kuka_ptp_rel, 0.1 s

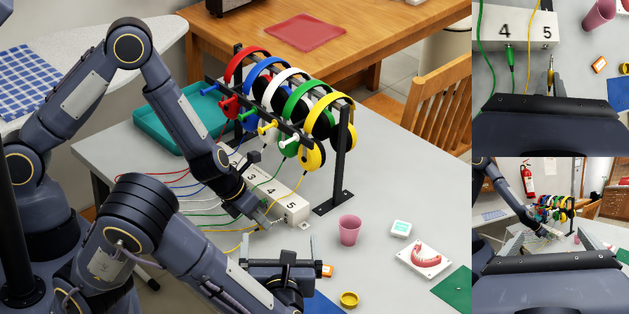R joints 68 13 18 112 60 89 41, 376 -311 305, 52 85 -7, 86 -52 0, 110. L joints -24 54 -3 105 66 -15 132, 530 -11 45, 51 -21 -84, -1 -97 24, 11. Torso joints 481. Camera -191 -1159 1275, 39 69 -61, 87 -50 -1

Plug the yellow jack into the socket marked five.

L: PTP_REL {A1 -0.53, A2 0.59, A3 -0.07, A4 -0.47, A5 2.01, A6 -1.57, A7 1.22}
L: GRIP(0.2)
